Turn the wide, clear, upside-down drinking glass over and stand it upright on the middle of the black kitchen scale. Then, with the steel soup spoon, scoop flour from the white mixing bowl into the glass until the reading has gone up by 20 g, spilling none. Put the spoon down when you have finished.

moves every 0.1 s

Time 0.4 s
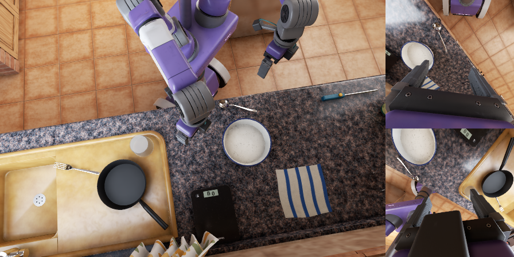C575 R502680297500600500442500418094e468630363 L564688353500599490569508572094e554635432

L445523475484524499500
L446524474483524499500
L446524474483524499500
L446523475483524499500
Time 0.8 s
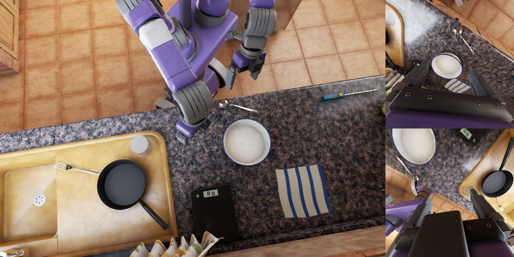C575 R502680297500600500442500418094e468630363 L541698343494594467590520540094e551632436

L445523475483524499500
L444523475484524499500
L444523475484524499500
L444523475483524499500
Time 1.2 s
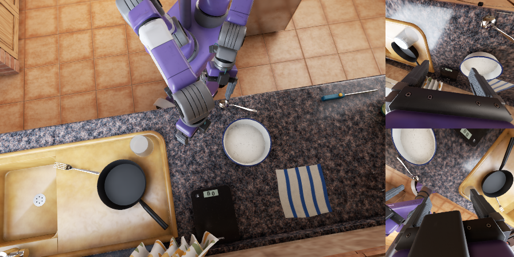C575 R502680297500600500442500418094e468630363 L517708332480584450597523501094e549634431

L445523476483524499500
L444523476483524499500
L444523477483524500500
L443523477484524500500
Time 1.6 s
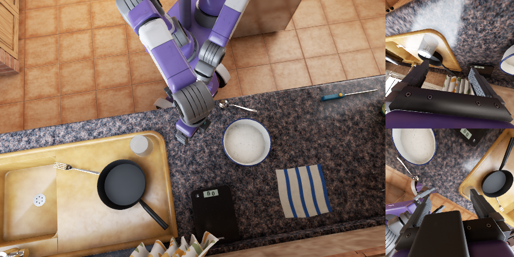C575 R502680297500600500442500418094e468630363 L493718323462571441591517462094e547641418

L444523477484524499500
L444523477483524499500
L446524478484523499500
L452525476487518499500
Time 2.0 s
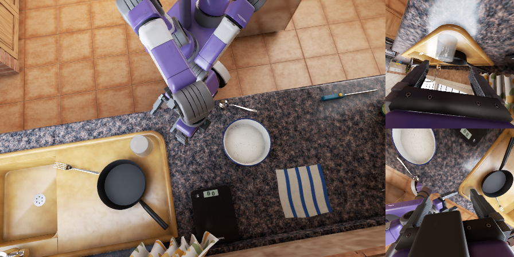C575 R502680297500600500442500418094e468630364 L469728314443559443572503431094e545657401

L460527473492510500500
L473521479497504500500
L489511490
L499502497
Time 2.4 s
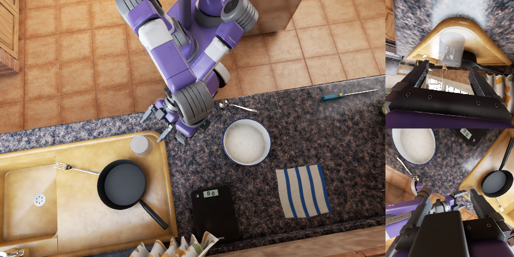C575 R502680297500600500442500418094e468630363 L459735307439556444568500426094e539671392

hold
hold
hold
hold
L501500499
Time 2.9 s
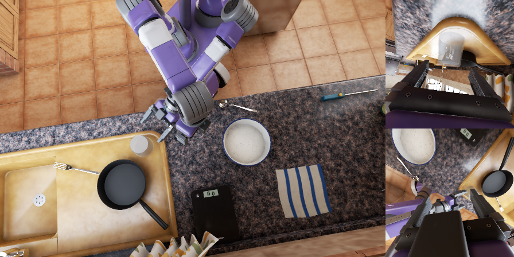C575 R502680297500600500442500418094e468630363 L459734307439556444568500427094e539671392

hold
hold
hold
L495502496502500500500
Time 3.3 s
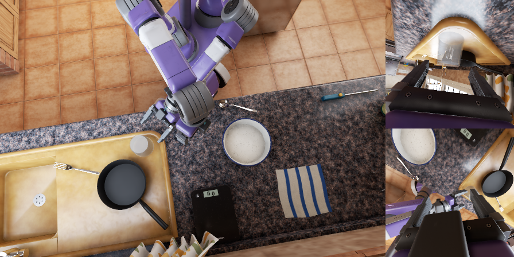C575 R502680297500600500442500418094e468630363 L460735306439556444568500427094e539671392

L490506491504500500500
L487511488
L486513487
L485514487
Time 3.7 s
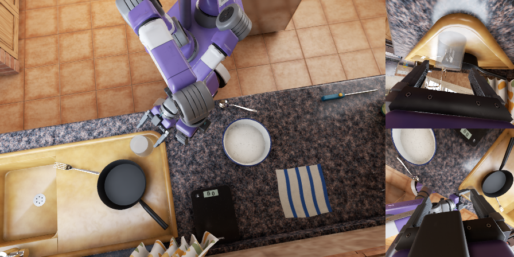C575 R502680297500600500442500418094e468630363 L455738303439558446568503427094e535679388

L484514486
L484515486
L485515487
L485514487500500500500
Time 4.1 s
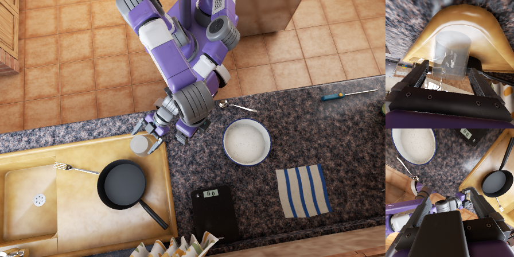C575 R502680297500600500442500418094e468630363 L448745296439558446568503427094e526690385

L487513487
L492509492
hold
hold
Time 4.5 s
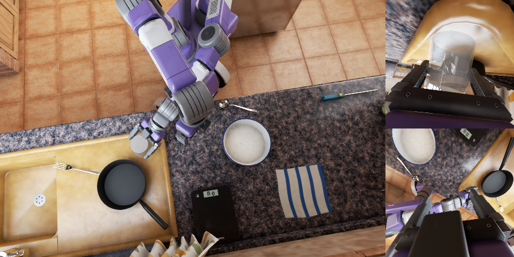C575 R502680297500600500442500418094e468630363 L444749293439559446568503427094e520697385

L500499500500500501460
L499500500500500500460
L500501500500500500460
L500500500
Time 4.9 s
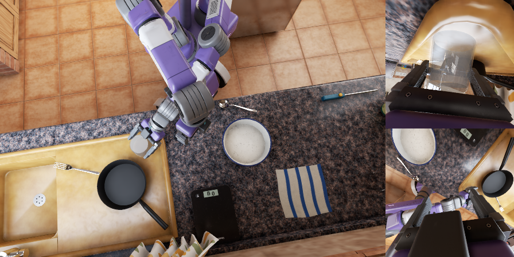C575 R502680297500600500442500418094e468630363 L444748293439558446568503427093e520697385

hold
L500499500500500500490
L500499500500500500490
L500499500500500500490
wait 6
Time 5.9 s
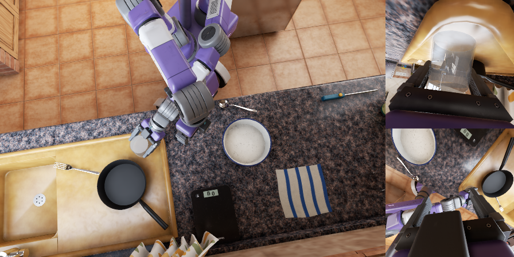C575 R502680297500600500442500418094e468630363 L444748293439558446568503427083e520697385

L500499501
hold
hold
hold
R499504497502504500500 L500481500
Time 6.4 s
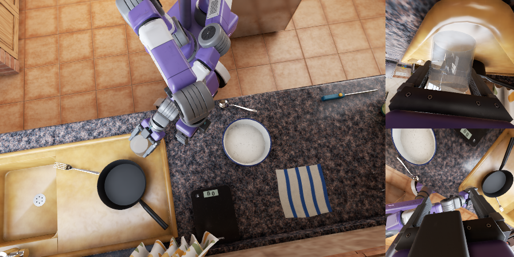C575 R502680297500600500442500418094e468630363 L444748293439558446568503427083e521697385

R498507493503508501500 L500464500
R498508491504509501500 L502457499498501499500
R498508492504509501500 L505463500496502497500
R497509492504510501500 L512469498491503495500
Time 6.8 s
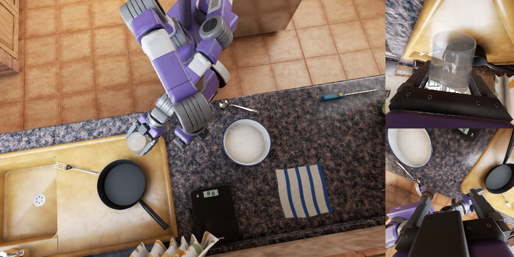C575 R501683294499600505434503425094e471632359 L445734293439558446567501426083e522687386

R498509492504509502500 L518476497485504492500
R498508492504509502500 L524485496479506488500
R498508492504509501500 L528490495475507485500
R498508492504510501500 L530493495473508485500
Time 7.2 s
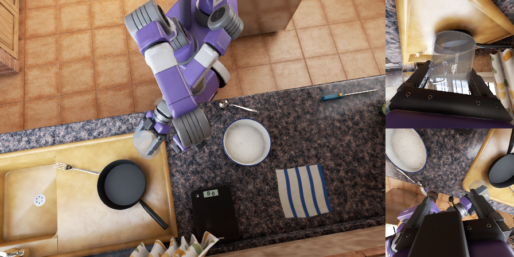C575 R500687291498599512423506437094e473635353 L455725291444550434558467425083e529677389

R498508492504509501500 L530493496473509484500
R498509492504509501500 L530494496473508484500
R498509492504509501500 L530493496473508484500
R498508492504509501500 L530492496473508484500
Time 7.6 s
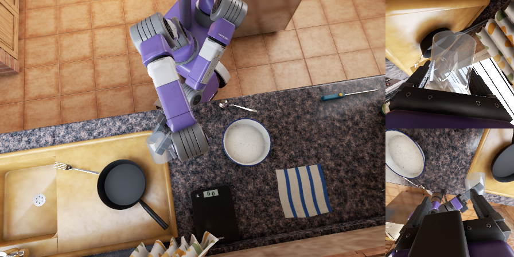C575 R499691287499598518415509448094e476639347 L467723289444534424537428441083e529667393

R498508492504509501500 L530492495472508484500
R499508492505510501500 L529492496472508485500
R498508492504510501500 L529492497472509485500
R498508492504509501500 L529493498472509484500
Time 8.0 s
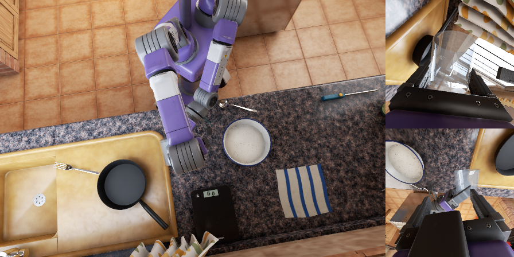C575 R499694284501597525408510462094e478643341 L480719288440515421511404474083e531667393

R498508492504509501500 L529493498473508484500
R498509492504509502500 L529493498473508485500
R499508492504508501500 L526494498474508486500
R500505495503505501500 L516497499483505491500
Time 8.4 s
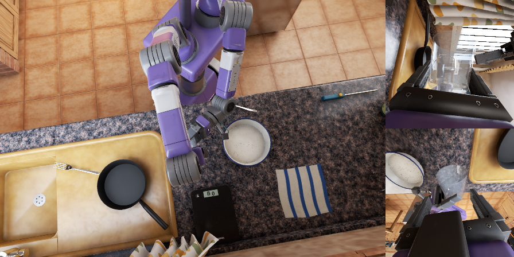C575 R498697281502595530404510473094e480649335 L491717287433500425490401509083e537674390

R500502498501502500500 L505498500
R499499501
R499499501
hold
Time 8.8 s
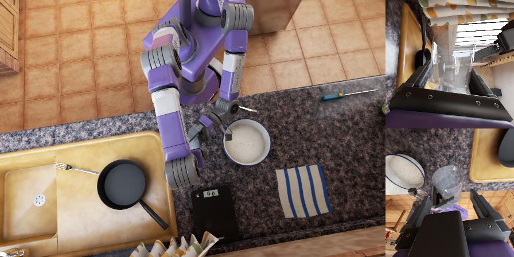C575 R498698280503595531403511477094e480650334 L494716287431496427485403519083e537675390

hold
hold
R500500500
L500500499
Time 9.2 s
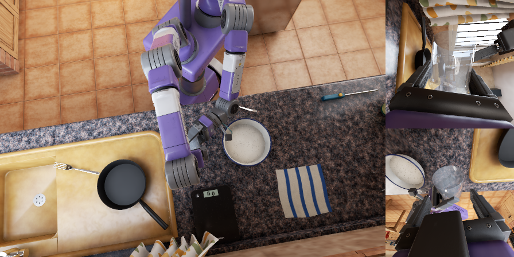C575 R498698280503595531403511477094e481650334 L494716287431496427485403519083e537675390

L500500499
hold
hold
R501520507
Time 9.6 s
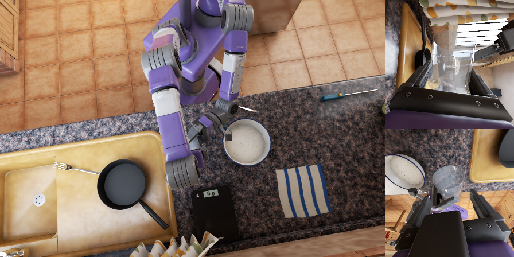C575 R498699280503595531403511477094e481650334 L494716287431496427485403519083e537675390

R501539513500501500500
R501539514
R500529510
R501525508
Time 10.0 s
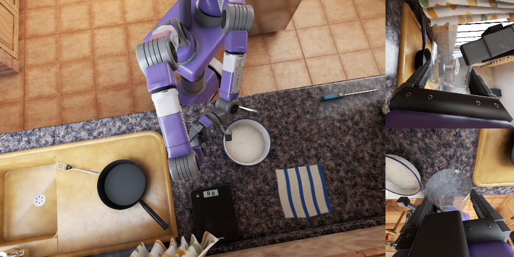C575 R498715285503595531403511477094e478646338 L494716287431496427485403519083e537675390

R501523507
R500515505
hold
hold
R501499500500500500460
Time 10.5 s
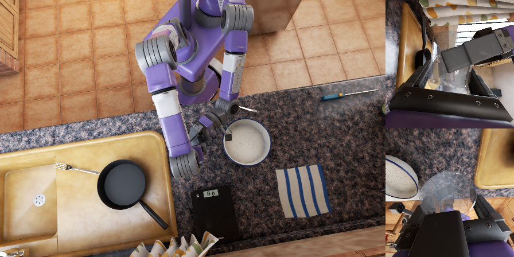C575 R498720287503595531403511477094e477646338 L494716287431496427485403519083e537675390

R501500500500500500460
R500500500500500500460
hold
R501499501500500500460
R501500501500500500490
